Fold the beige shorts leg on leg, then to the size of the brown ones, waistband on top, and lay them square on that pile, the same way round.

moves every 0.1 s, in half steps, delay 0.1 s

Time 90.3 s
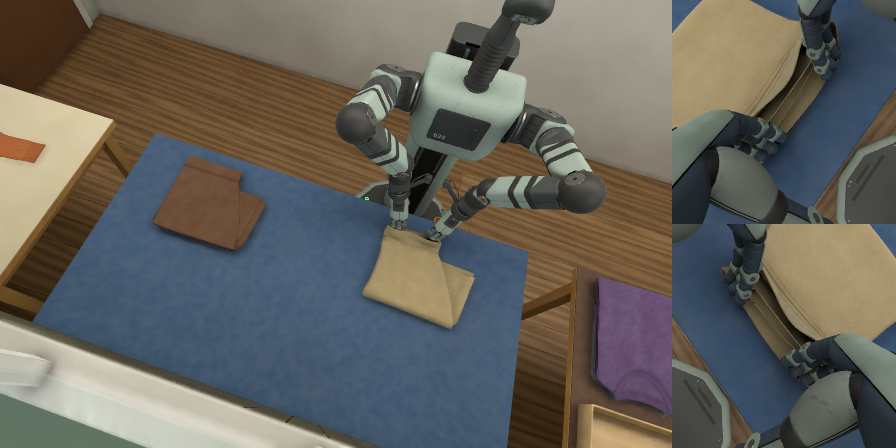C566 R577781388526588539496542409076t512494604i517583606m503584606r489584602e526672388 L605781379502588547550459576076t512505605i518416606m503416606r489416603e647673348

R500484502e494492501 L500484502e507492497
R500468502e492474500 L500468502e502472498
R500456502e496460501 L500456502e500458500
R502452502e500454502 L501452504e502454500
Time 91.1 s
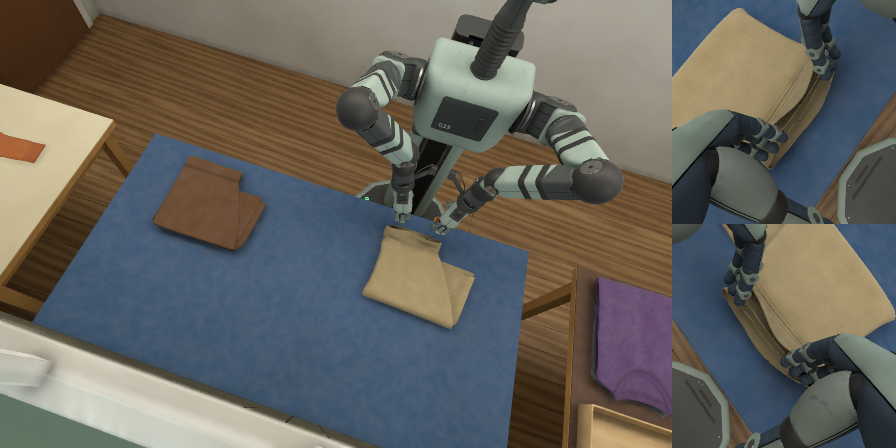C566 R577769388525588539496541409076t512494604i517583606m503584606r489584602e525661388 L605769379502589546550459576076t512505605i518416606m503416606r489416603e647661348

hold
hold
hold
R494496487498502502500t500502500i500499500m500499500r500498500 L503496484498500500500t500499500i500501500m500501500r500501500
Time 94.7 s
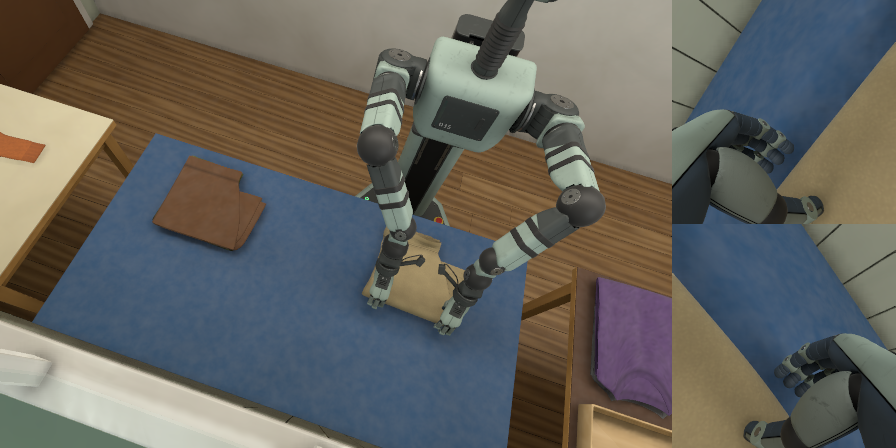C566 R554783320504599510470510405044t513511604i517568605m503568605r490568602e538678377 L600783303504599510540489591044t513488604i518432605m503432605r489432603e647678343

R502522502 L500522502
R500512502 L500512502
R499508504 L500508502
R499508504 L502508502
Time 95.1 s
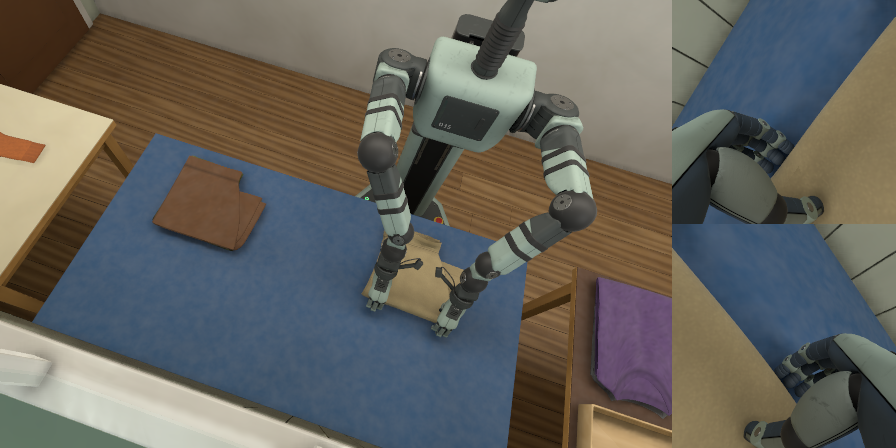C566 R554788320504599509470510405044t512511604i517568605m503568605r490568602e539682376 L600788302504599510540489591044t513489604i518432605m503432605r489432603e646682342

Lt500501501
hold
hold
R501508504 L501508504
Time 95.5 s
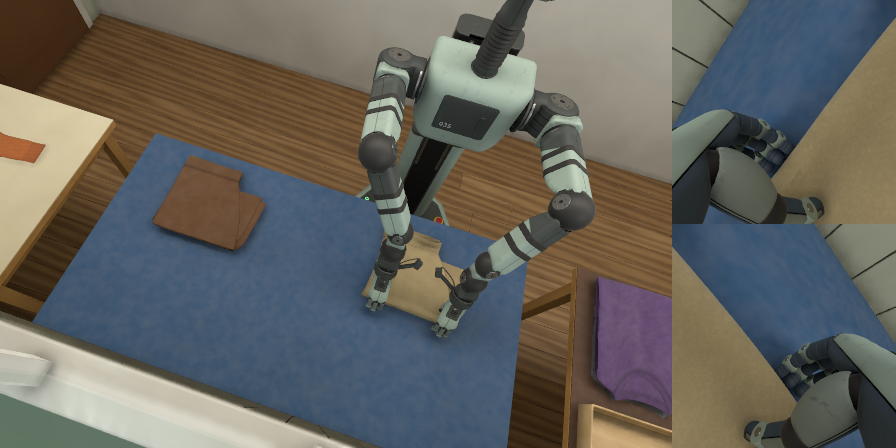C566 R554789320504599509470510405044t513511604i517568605m503568605r490568602e539683376 L600789302504599510540489591045t512489605i518433605m503432605r489432603e646682342

hold
hold
hold
R499506504 Lt501499500
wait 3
Rt500503500i500498500m500498500r500498500 L503506505t501498500i500502500m500502500r500503500
Rt500505500i500495500m500495500r500495500 Lt500495500i500505500m500505500r500505500
Rr500495500 Lr500505500
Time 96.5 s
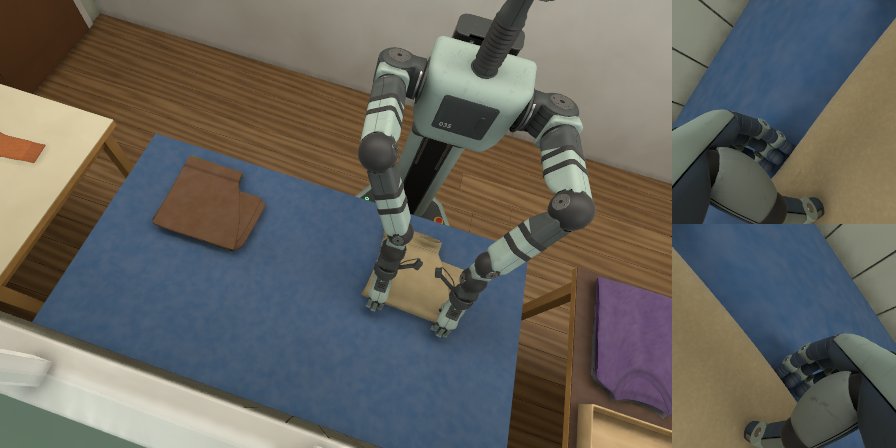C566 R554789320504599510470510405044t512511604i517568605m503568605r490568602e539683376 L600789302504599510540489591044t512489605i518433605m503432605r489432603e645682342

Ri500495500m500495500r500495500 Lt500495500i500505500m500505500r500506500
Rt500505500i500495500m500495500r500495500 Li500505500m500505500r500506500
Ri500495500m500495500r500495500 Lt500495500i500505500m500505500r500506500
Ri500495500m500495500r500495500 Li500505500m500505500r500506500
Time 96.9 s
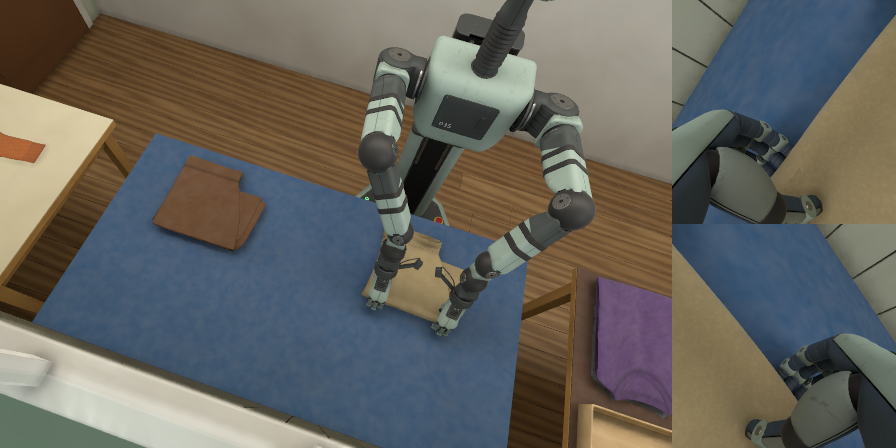C566 R555789320504599510470510405036t512512604i517561605m504562605r490562602e539683376 L600789303504599510540489591036t512487605i518439605m503439605r489440603e645682342

Rt500505500i500495500m500495500r500495500 Li500505500m500505500r500506500
R500508502i500494500m500495500r500495500 Lt501494500i500505500m500505500r500506500
Rt500506500i500494500m500495500r500494500 Li500506500m500505500r500506499
Rt500501500i500494500m500495500r500494500 L502508500t500498500i500506500m500505500r500506499
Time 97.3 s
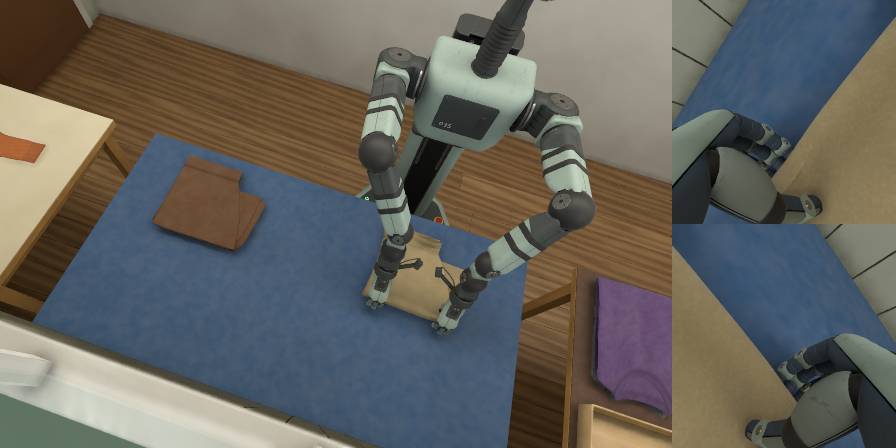C566 R555789320504599510470510405031t512512604i517556606m504556605r490556602e539683376 L600789303504599510540489591030t512487605i518444606m503445605r489447603e645682342

R499506504i500493500m500495500r500494500 Li500506500m500505500r500506500
Ri500493500m500495500r500494500 L502508502i500507499m500505500r500505500
R499508504i500492499m500494500r500494499 Li500507499m500505500r500505500
Ri500492499m500494500r500493499 L503506505i500507500m500505500r500506500
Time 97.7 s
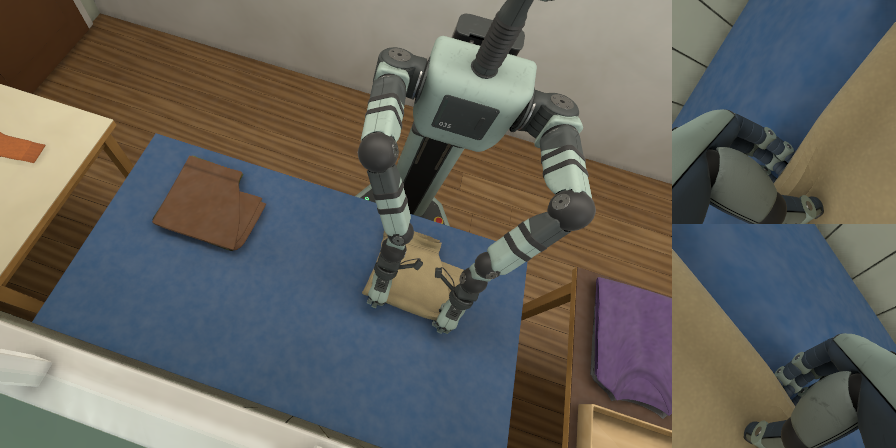C566 R554789320504599510470510405027t512510605i517550606m504551606r489550603e539683376 L600789302504599510540489591026t512489605i518450606m503450605r489453603e645682342

Ri500492499m500494500r500494499 Li500506500m500505500r500506500
Ri500493499m500494500r500494500 Li500508499m500506500r500506500
Ri500494498m500494499r500495500 Li500509497m500506499
Rm500494499r500495500 Lm500507500
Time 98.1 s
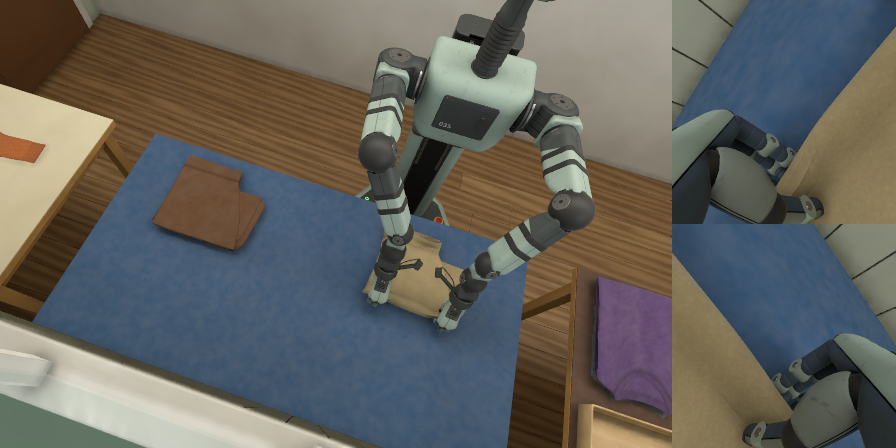C566 R554789319504599509470510405022t512509605i518543606m504544606r489544602e539683376 L600788302504599510540489591022t512489605i518454607m503456606r489459603e645682342

Rt501517498i499493497m500497498 Lt501482497i498508497m501503498
Rt502533492i498484492m501493495 L503508505t503466491i497515493m501507496
Rt504546483i497477487m501489493 Lt505453481i496523487m502511492
Rt505544481i497477486m501489493 Lt506456480i497524486
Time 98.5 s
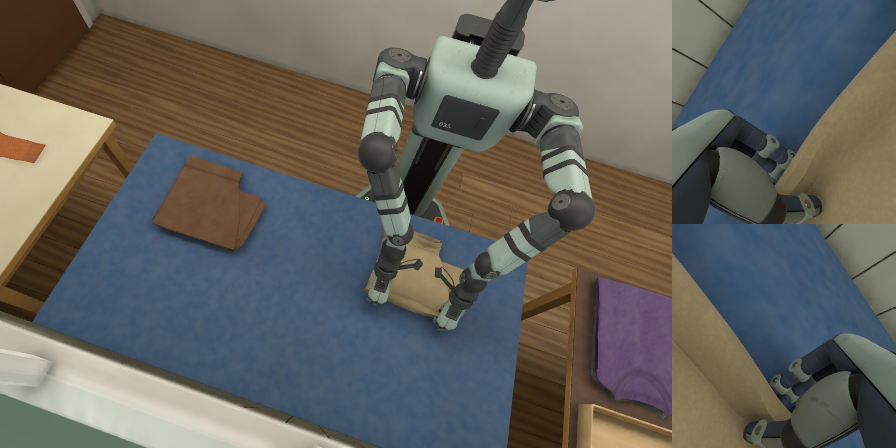C566 R555789320504599510470510405013t513514604i517540604m504540604r489539603e539683376 L600788302504599510540489591013t512484604i518459605m503459605r489461603e645682342

Ri497478486m500489494 Lt505461481i496524485m502513493
Rt505538482m501488494
Rt505539482m501487494 Lt506461480m502514492
Rt505539481 Lt506460480
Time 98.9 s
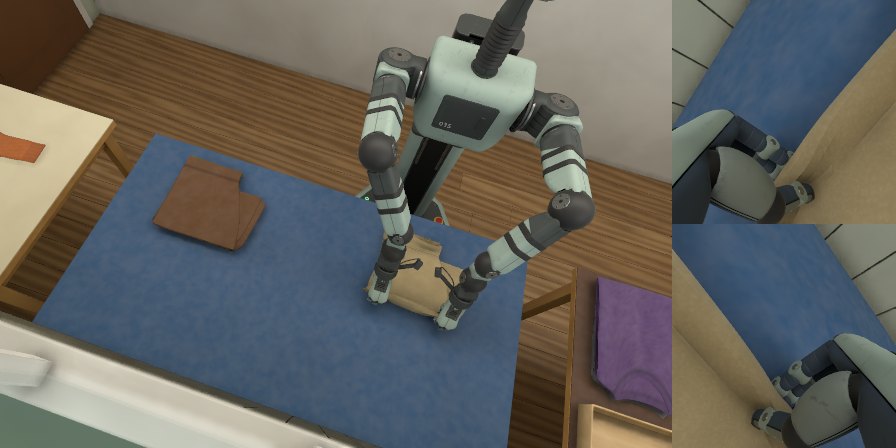C566 R554789320504600509470510405005t513521603i517538604m504538605r489540603e539683376 L599788302504599510540489591005t512477604i518460605m503460606r489461603e645682342

Rt505540481
hold
Rt505540480 Lt506460479
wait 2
R502496509502500500500 L507496507
R504484513 L508484512502500500500
R504472513502500498500 L509476516502500498500i496524485
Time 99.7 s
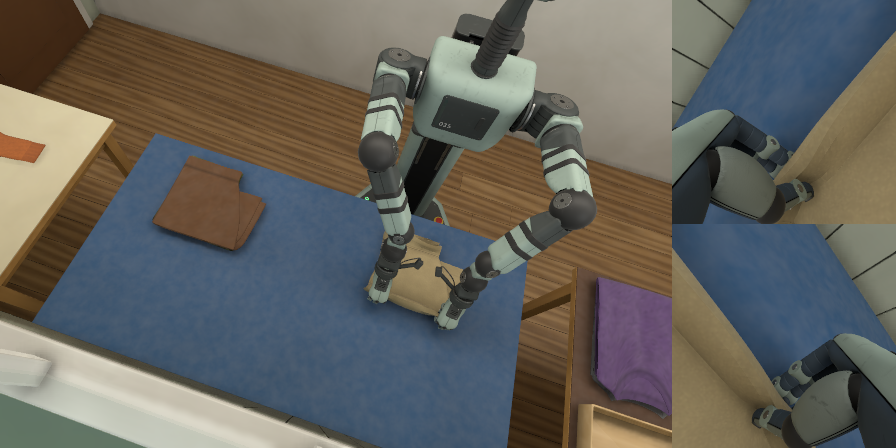C566 R555788320504599510470511405004t513522603i518538604m504539605r489540603e539682376 L600787303504599510540489591003t512476604i518460605m504460606r489461603e646681343

R503464517502500498500 L509466518502498498500
R503460517502500500500 L507460518
R504458519502500500500 L507458518502500498500
R504458519504500499500 L506458520504500499500
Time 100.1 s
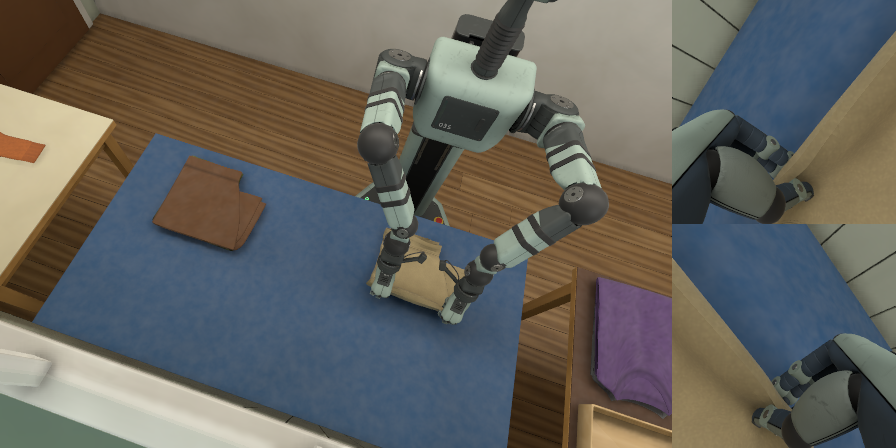C566 R556781323504599512470512405004t513522604i518538604m504538605r489540603e538676378 L601780306505599512540487591003t512476604i518460605m504460606r489461603e648675343

R504458519 L508456520
R504458521504500499500 L508456522504500499500
R506454524504498499500 L508454524
R505452525504498499500 L509454526504498499500
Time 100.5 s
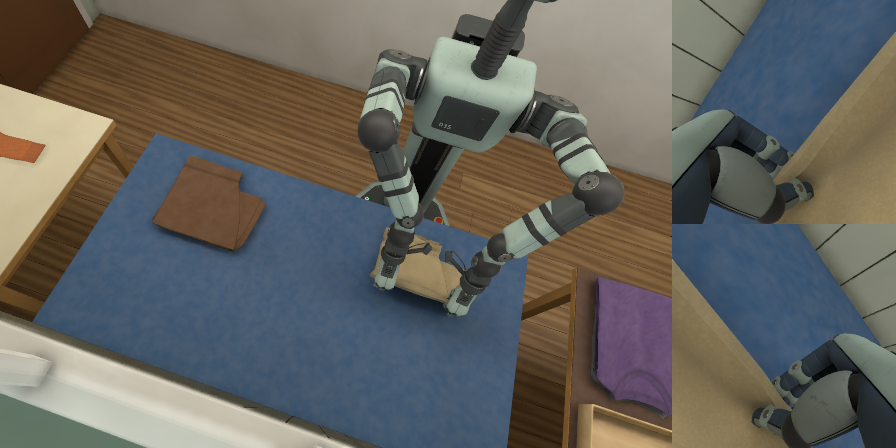C566 R557772327505599514470515406004t513522604i518538604m504538605r489540603e537667380 L603771310505599515540484590003t512476604i518460605m504460605r489461603e651667345

R507452526504500499500 L511454529504498499500
R509454528504500499500 L510454531505500497500
R508452530504500499500 L512452531505500497500
R508452534504500499500 L512452533504498499500
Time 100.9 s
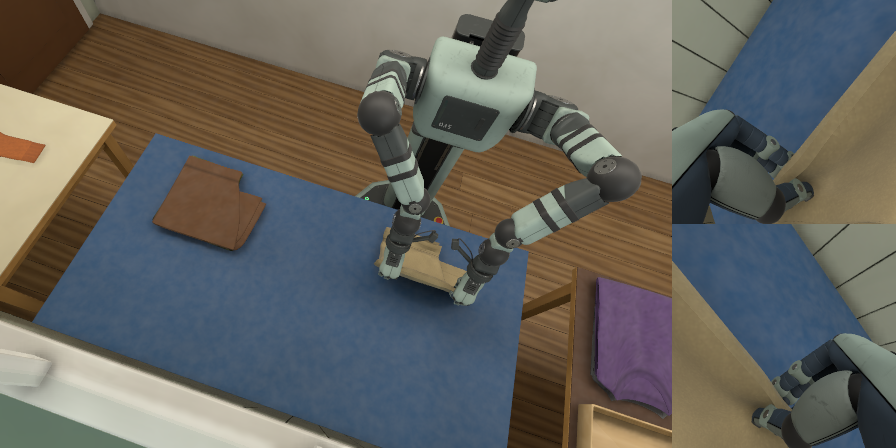C566 R559762332506598517471518406004t513522604i518538604m504538605r489540603e536659385 L605762316507598518539481590003t512476604i518460605m504460605r489461603e654659349

R508452534504498499500 L512452535504498499500
R509452536504498499500 L513452539
R509452538504500499500 L513452539504500499500e524470521
R511452539506500499500 L513452537505500497500
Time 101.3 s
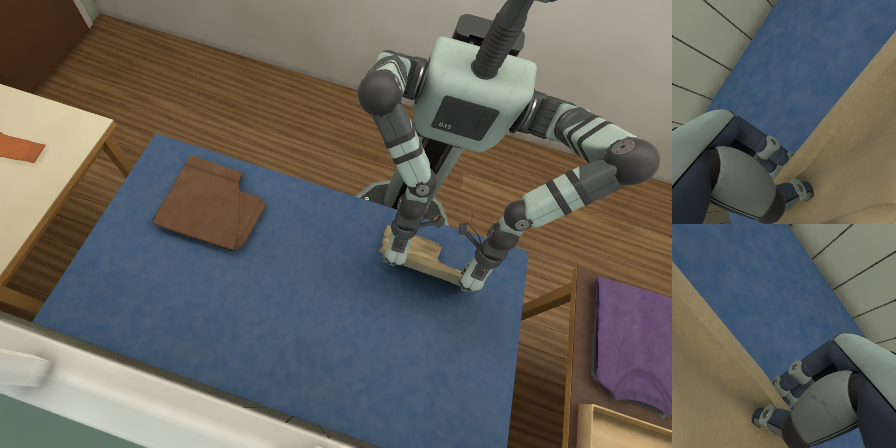C566 R562752339507598520472521406004t513522604i518538604m504538605r489540603e535650390 L607752324507598520538479590003t512476604i518460605m504460605r489461603e658650354

R511454537 L515454538505498497500
R509454538504498499500 L515454538504498499500
R509454538506498499500 L513454537504500499500
R509454538506500499500e488474530 L513454537505500497500
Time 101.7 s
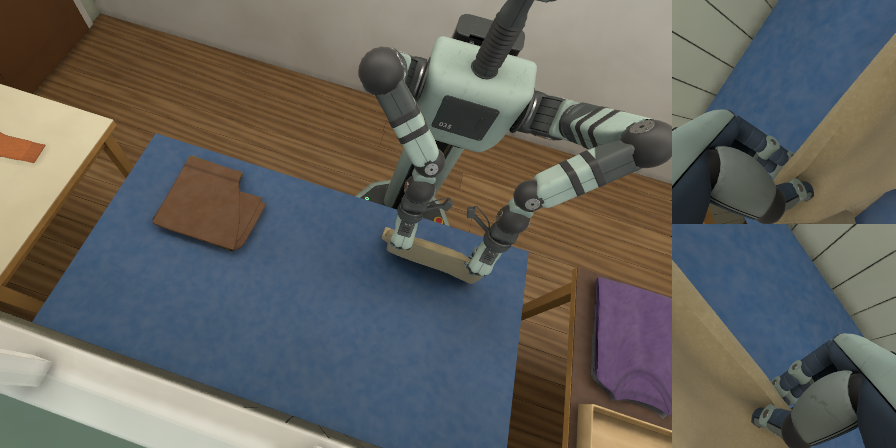C566 R565742347508597523473524407004t514522604i518538604m504538605r489540603e535642397 L610742331508597523537476590003t513476604i518460605m504460605r489461603e663643359

R509456536504500499500 L513456537505498497500
R507458536504500499500 L513456537506498499500
R507458536504500499500 L513458535506500499500
R508458534504500499500 L513460535505500497500
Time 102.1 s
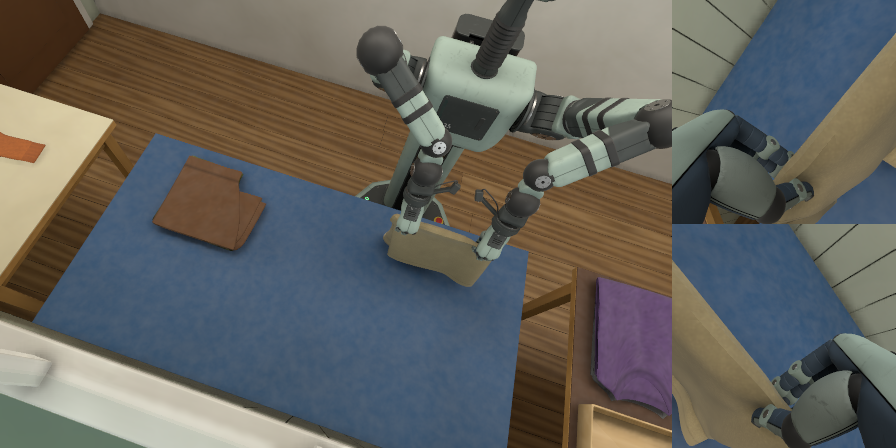C566 R567733354509596526474527407004t514522604i518538604m504538605r489540603e534636404 L613733339508596527536472589003t513476604i518460605m504460605r489461603e668637366

R508460534506498499500 L512460535
R506462534 L512462533504500499500
R506462534504500499500 L512462531504500499500
R508464530504500499500t504540480 L512466531505498497500
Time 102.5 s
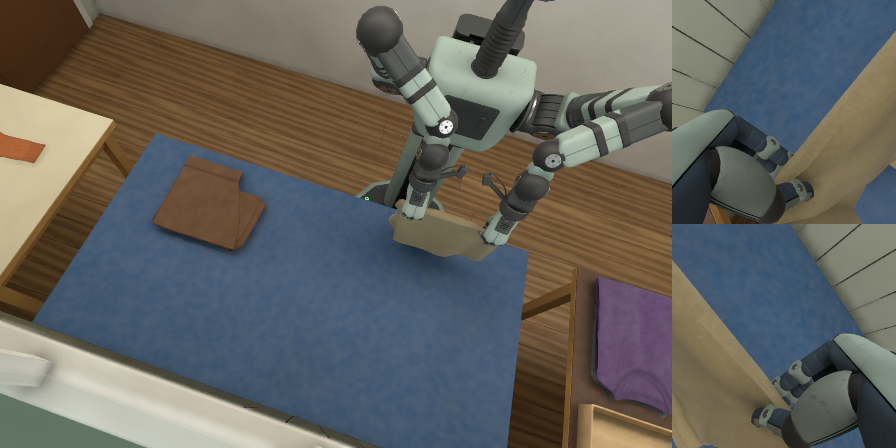C566 R569725361509595529475530408003t514522604i518538604m504538605r489540603e533631411 L615725346509595529536470588003t513476604i518460605m504460605r489461603e673632373

R506468530504500499500 L511468529e520494520
R505470527504500499500 L509470526504500499500e527502509
R505472527504500499500 L509470526504500499500e528506503
R505474525 L510474524e525510499
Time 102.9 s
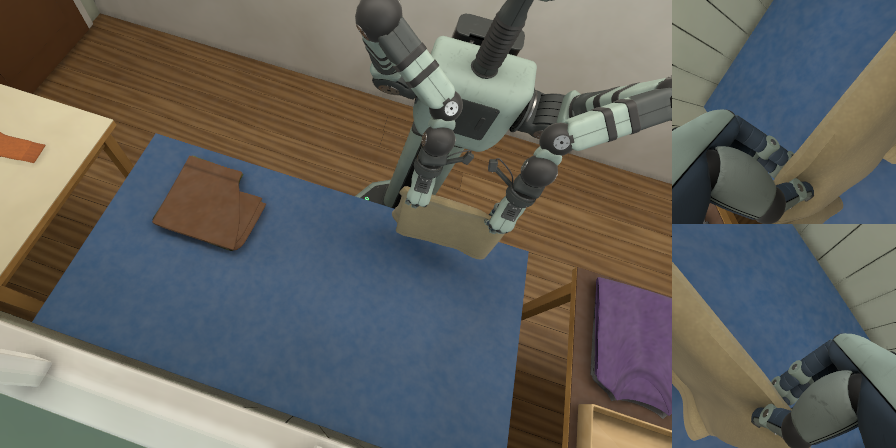C566 R571718366510595531475532409003t514522604i518538604m504538605r489540603e532628418 L617718352510595531535467588003t513476604i518460605m504460605r489461603e678631378

R504476523504500499500 L508478522502500498500e523512496
R501484515 L506484513e513508496
hold
L502498500
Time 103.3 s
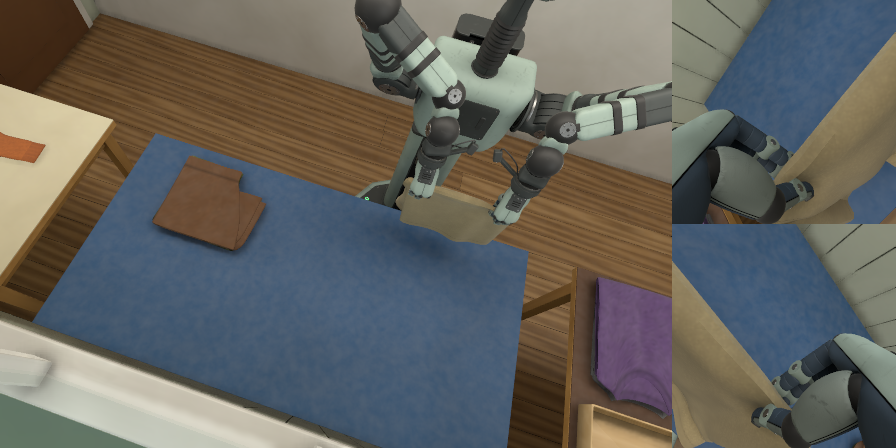C566 R572714370511594533475534409003t514522604i518538604m504538605r489540603e532627422 L618714355510594532534466588003t513476604i518460605m504460605r489461603e682632378

hold
R497500504
hold
hold
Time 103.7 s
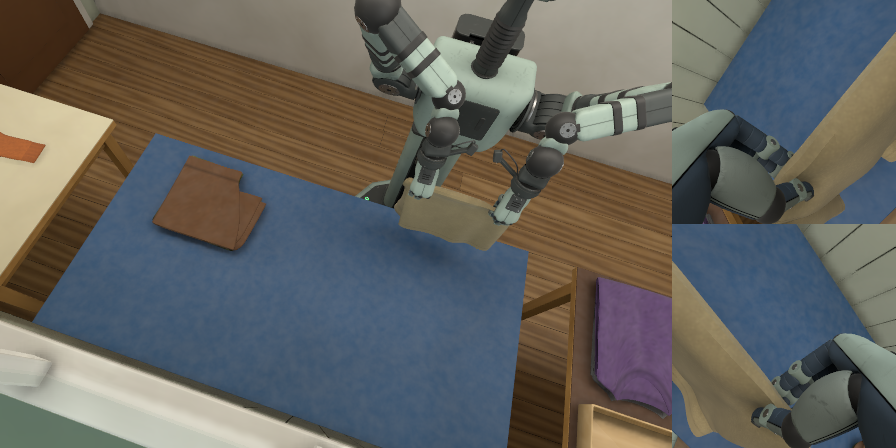C566 R572714370511594533475535409003t514522604i518538604m504538605r489540603e532627422 L618714355511594532534466588003t513476604i518460605m504460605r489461603e682632378

L502500502
hold
hold
hold
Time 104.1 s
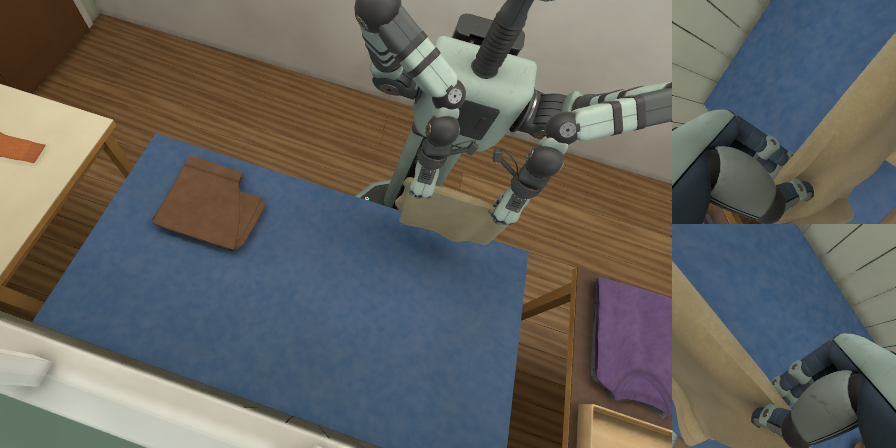C566 R572714370511594533475534409003t514522604i518538604m504538605r489540603e532626422 L618714355511594532534466588003t513476604i518460605m504460605r489461603e682632378

hold
hold
hold
hold
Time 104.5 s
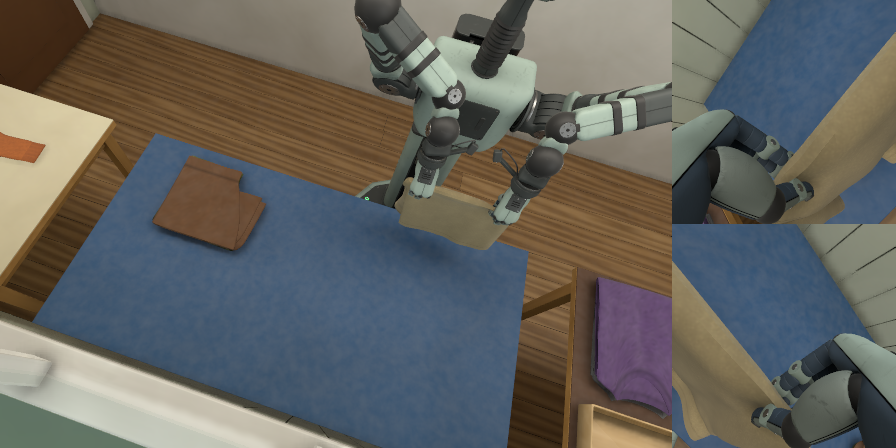C566 R572714370511594533475535409003t514522604i518538604m504538605r489540603e532626422 L618714355511594532534466588003t513476604i518460605m504460605r489461603e682632378

hold
hold
hold
hold
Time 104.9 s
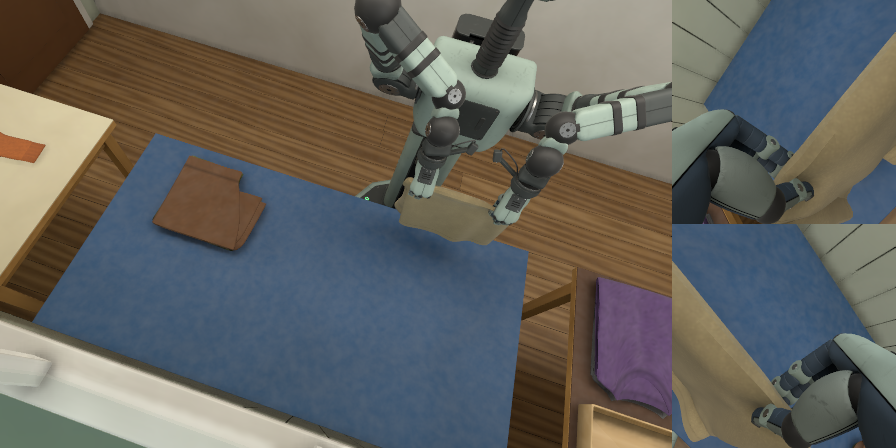C566 R572714370511594533475535409003t514522604i518538604m504538605r489540603e532626422 L618714355511594532534466588003t513476604i518460605m504460605r489461603e682632378

hold
hold
hold
hold
